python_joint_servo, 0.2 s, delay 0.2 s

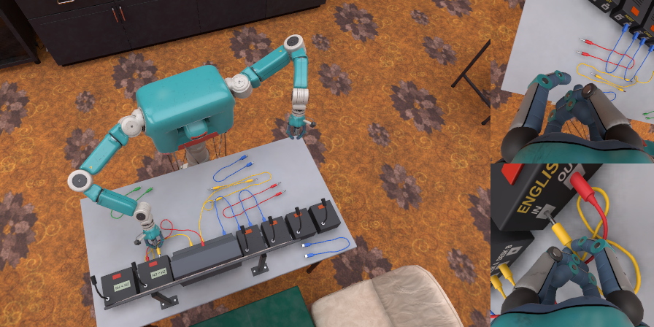R joints 52 74 -76 111 -141 51 75, 498 -378 33, 55 -5 -83, -83 8 -55, 0, tips 0 18 96, 7 0 121, 0 -16 68, -8 0 121. L joints 81 118 -72 129 -71 63 6, 361 414 293, 38 -17 -91, 82 -38 42, 0, tips 0 -18 96, 12 0 123, 0 16 68, -12 0 123. Torso joints 501. Base. Camera 1033 -185 1659, -42 21 -88, 42 91 1
right.servo_j([0.901, 1.296, -1.334, 1.933, -2.467, 0.891, 1.315])
right.gripper.move(0.000)
right.move_thumb(0.000, 0.018, 0.096)
right.move_index(0.007, 0.000, 0.121)
right.move_middle(0.000, -0.016, 0.068)
right.move_ring(-0.008, 0.000, 0.121)
left.servo_j([1.418, 2.054, -1.254, 2.255, -1.236, 1.095, 0.104])
left.gripper.move(0.000)
left.move_thumb(0.000, -0.018, 0.096)
left.move_index(0.012, 0.000, 0.123)
left.move_middle(0.000, 0.016, 0.068)
left.move_ring(-0.012, 0.000, 0.123)
torso.move(0.501)
base.move(0.000, 0.000, 0.000)

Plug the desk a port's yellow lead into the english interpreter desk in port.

right.servo_j([0.914, 1.292, -1.349, 1.925, -2.466, 0.884, 1.319])
right.move_thumb(0.000, 0.023, 0.085)
right.move_index(-0.001, 0.000, 0.116)
right.move_middle(0.000, -0.016, 0.075)
right.move_ring(0.001, 0.000, 0.116)
left.servo_j([1.417, 2.054, -1.255, 2.256, -1.237, 1.093, 0.104])
left.move_thumb(0.000, -0.024, 0.084)
left.move_middle(0.000, 0.016, 0.075)
